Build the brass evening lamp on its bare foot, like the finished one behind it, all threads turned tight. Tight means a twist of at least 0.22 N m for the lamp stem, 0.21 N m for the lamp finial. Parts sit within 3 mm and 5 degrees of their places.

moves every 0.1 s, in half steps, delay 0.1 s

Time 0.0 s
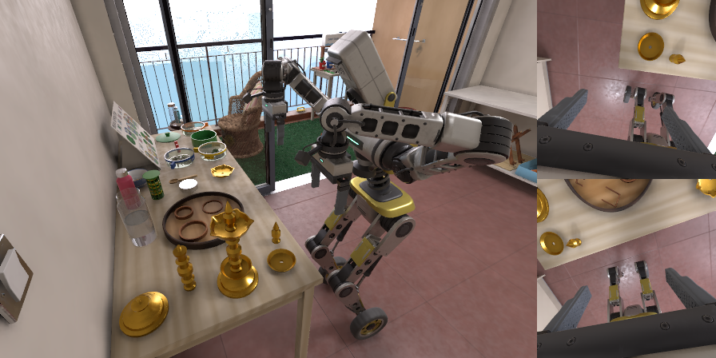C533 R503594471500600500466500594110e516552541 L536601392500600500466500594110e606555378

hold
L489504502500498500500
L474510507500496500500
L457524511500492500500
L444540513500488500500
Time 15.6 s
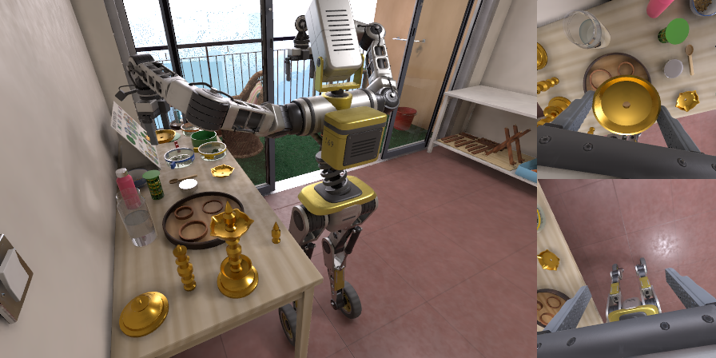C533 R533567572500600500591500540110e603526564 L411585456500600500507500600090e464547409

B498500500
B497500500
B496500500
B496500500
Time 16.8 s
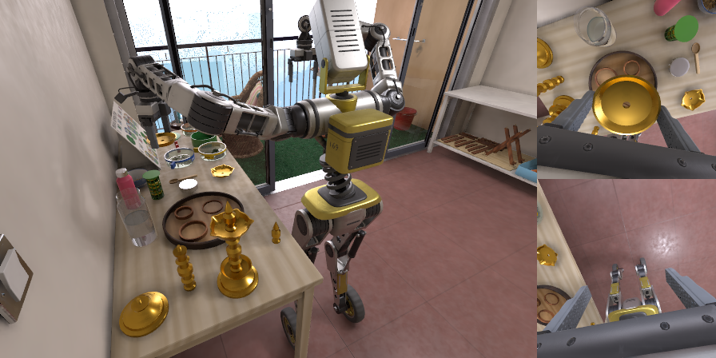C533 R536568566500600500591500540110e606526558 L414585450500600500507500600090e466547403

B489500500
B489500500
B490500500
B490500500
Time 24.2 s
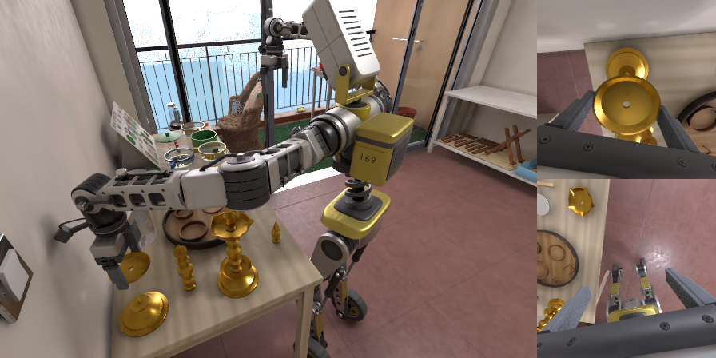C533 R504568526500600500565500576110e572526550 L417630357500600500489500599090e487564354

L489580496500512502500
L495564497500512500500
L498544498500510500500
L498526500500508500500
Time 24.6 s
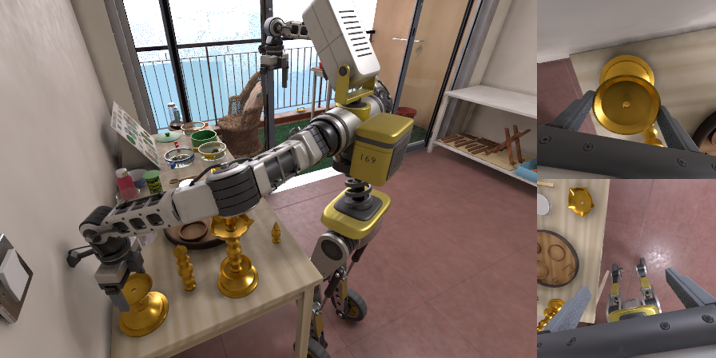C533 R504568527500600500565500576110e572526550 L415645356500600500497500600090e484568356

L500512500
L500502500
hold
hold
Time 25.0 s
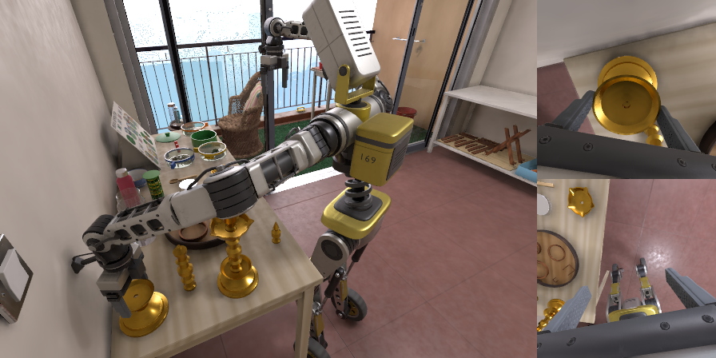C533 R504568527500600500565500576110e572526550 L414649356500600500500500600090e482569356

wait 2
L502500502
L502506502
L502510502
L500510502
L500510502
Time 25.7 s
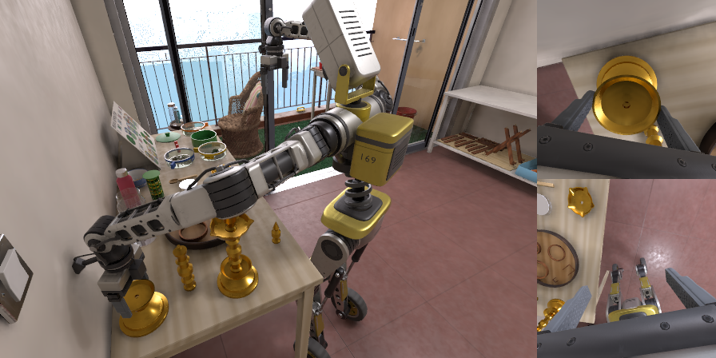C533 R504568527500600500565500576110e572526550 L415650356500600500500500600090e482570357

L500510500
L500510500
L500510498
L500510498
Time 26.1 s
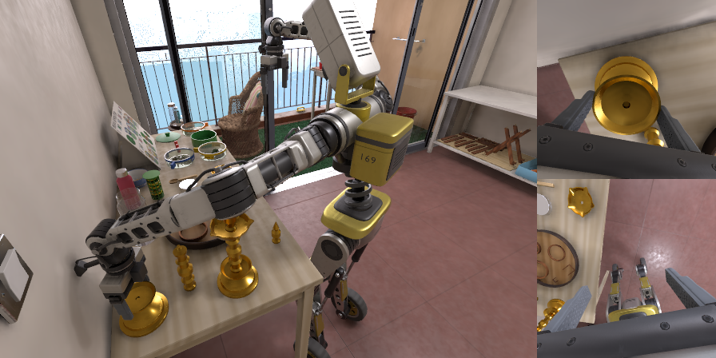C533 R504568527500600500565500576110e572526550 L415653356500600500500500600090e481571357

L500510500
L500510502
L500510500
L500506500
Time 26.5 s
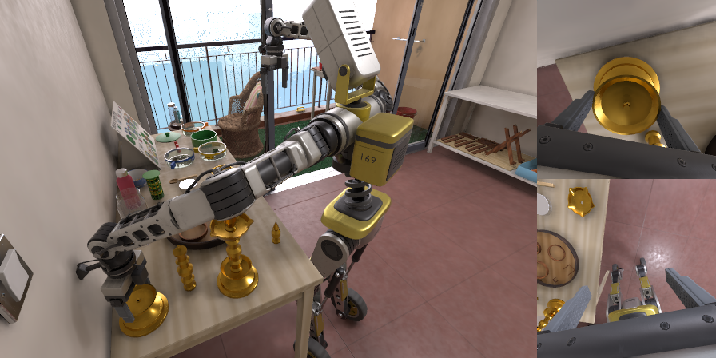C533 R504568527500600500565500576110e572526550 L414655356500600500500500600090e481571358

L500502500
hold
hold
L502500500
L505500503
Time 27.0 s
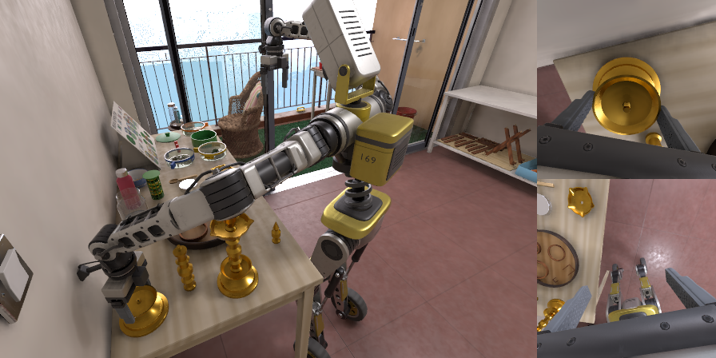C533 R504568527500600500565500576110e572526550 L414656356500600500500500600090e480571358

L509500504
L513500507
L517500508
L518500510
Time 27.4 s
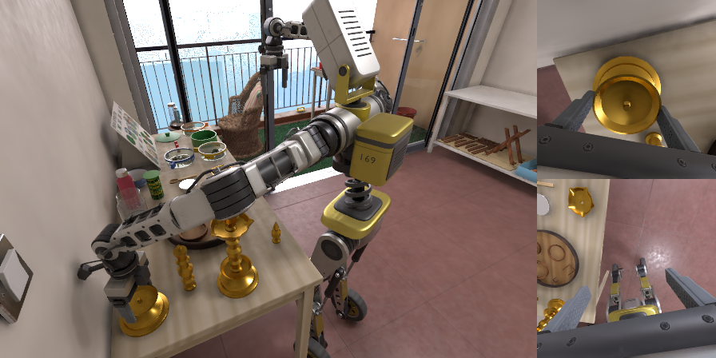C533 R504568526500600500565500576110e571526550 L416656357499600500500500600089e481570357

L516500510500502498490
L518500510500502498490
L518500510501500496490
L518500510
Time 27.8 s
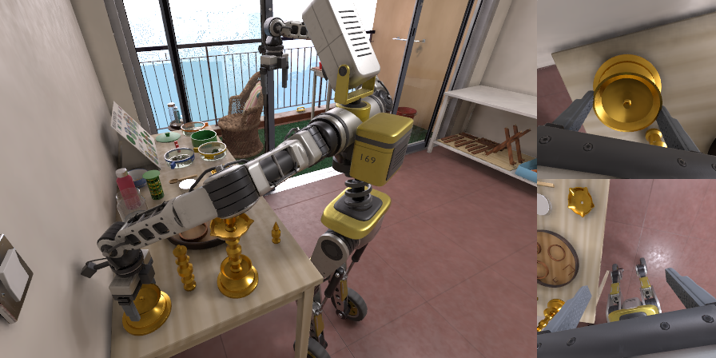C533 R504568526500600500565500576110e571526550 L418656358499600499500501600089e483568356

L518500510
L518502510
L518502510502500498500
L520502510
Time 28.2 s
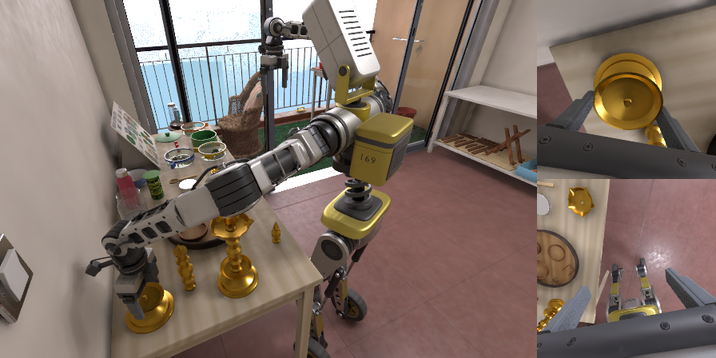C533 R504568526500600500565500576110e571526550 L420656359499600499500501600088e485567355

L518502510
hold
hold
L500498500500500500500
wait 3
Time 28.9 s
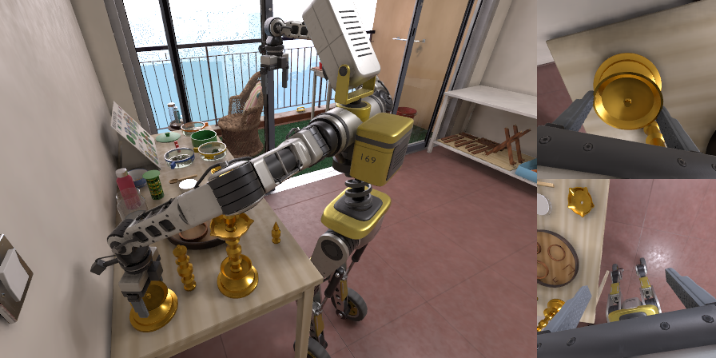C533 R504568527500600500565500576110e572526550 L422656359499600500500500600088e486566355

hold
L500500500500500500522
hold
hold
hold
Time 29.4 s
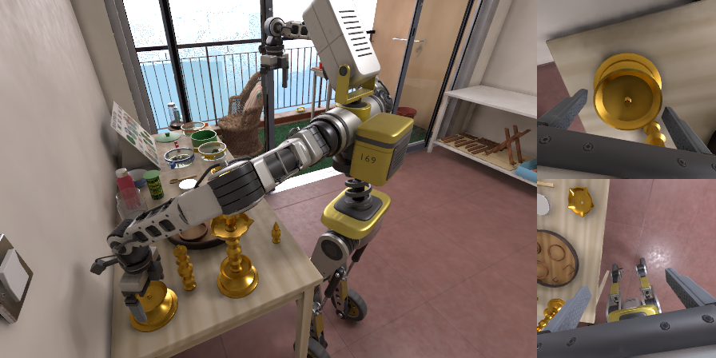C533 R504568527500600500565500576110e572526550 L422656359499600500500500600110e486566355

L502492500
L505474503500500498500
L509452508500492498500
L512432513500472498500
L518416520500456498500
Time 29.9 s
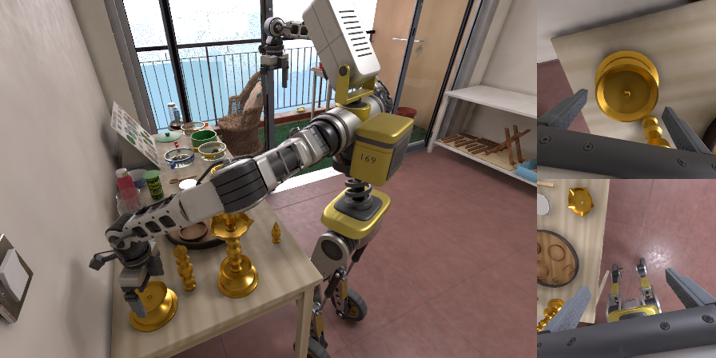C533 R504568527500600500565500576110e571526550 L423648361500600500495500600110e489562353

L529410528500450500500
L539414539500450500500
L547420549500450500500
L551434551502450500500
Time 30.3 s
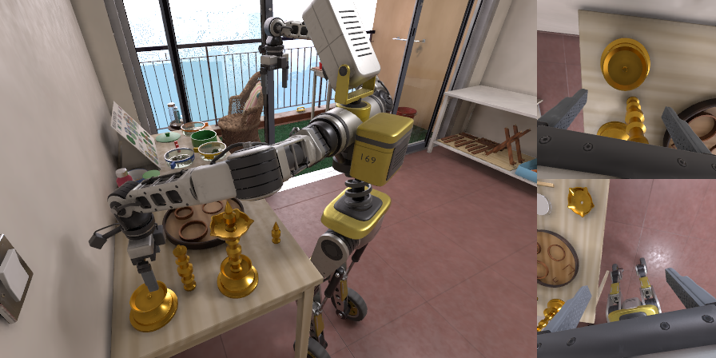C533 R504568527500600500565500576110e571526550 L430630367500600499460500592110e499552352

L547452549502450500500
L539476539500454498500
L523502525500462498500
L512514513502474498500
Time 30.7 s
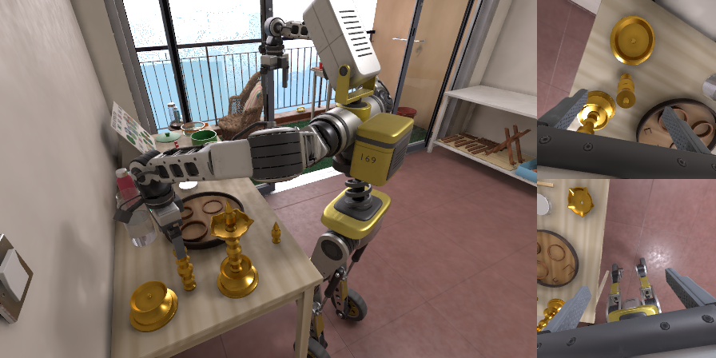C533 R505568527500600500565500576110e572526550 L439621377500600499431500573110e504547352

L503510505
L500504500500498500500
hold
L500500500500500500500
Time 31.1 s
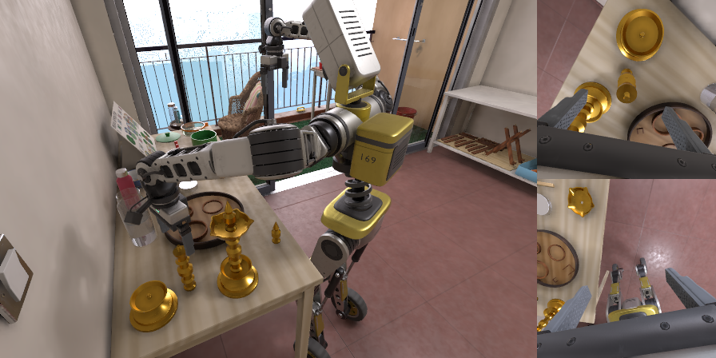C533 R504568527500600500565500576110e572526550 L440623378500600500426500567110e504546352

L500508500500500500460
L500526498500500500460
L500548498500500500460
L498566500500500500485
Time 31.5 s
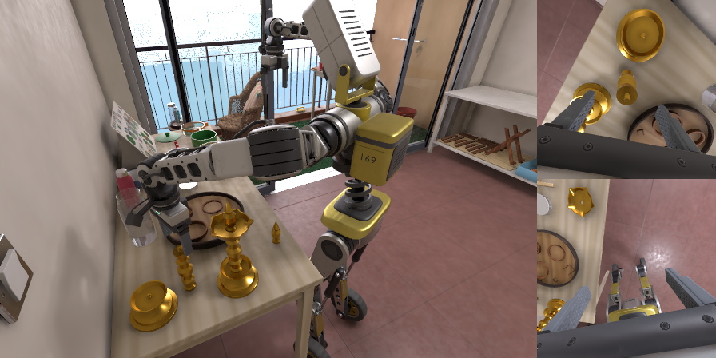C533 R504568527500600500565500576110e572526550 L440625377500600500425500567074e503547352

L498570500
L500562500
L500546500
L500530500
